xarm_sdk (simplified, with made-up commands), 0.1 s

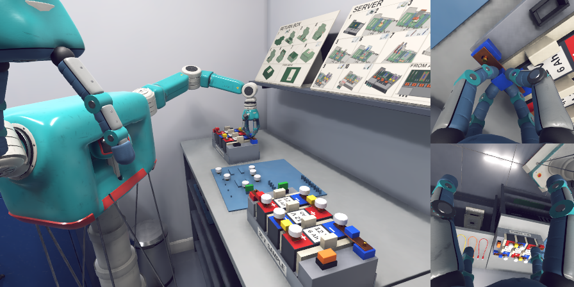R 388 -419 1275, -1 0 -100, 0 100 0, 126, tips 0 -73 123, 72 0 123, 0 72 123, -72 0 123. L 428 577 982, 1 -2 -100, -79 -62 1, 15, tips 0 14 123, 15 0 125, 0 -14 122, -15 0 125. Base. Camera 587 -578 1341, -27 91 -32, 96 27 -7
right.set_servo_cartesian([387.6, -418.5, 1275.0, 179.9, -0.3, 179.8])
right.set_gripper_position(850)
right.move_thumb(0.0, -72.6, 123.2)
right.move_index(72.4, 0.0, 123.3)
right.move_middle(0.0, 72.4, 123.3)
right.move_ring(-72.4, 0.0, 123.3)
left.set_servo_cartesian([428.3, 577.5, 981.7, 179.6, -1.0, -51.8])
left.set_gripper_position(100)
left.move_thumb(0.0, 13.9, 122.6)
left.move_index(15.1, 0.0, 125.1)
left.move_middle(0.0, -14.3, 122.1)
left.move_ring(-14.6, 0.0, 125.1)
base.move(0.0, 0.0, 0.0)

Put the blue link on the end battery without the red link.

right.set_servo_cartesian([387.8, -418.5, 1275.0, 179.9, -0.3, 179.8])
right.move_index(72.3, 0.0, 123.3)
right.move_middle(0.0, 72.3, 123.3)
right.move_ring(-72.3, 0.0, 123.3)
left.set_servo_cartesian([428.3, 577.9, 979.4, 179.7, -1.0, -51.7])
left.set_gripper_position(1)
left.move_thumb(0.0, 1.4, 116.0)
left.move_index(-11.2, 0.0, 109.5)
left.move_middle(0.0, 3.6, 111.9)
left.move_ring(11.7, 0.0, 109.4)
base.move(0.3, 0.0, 0.0)
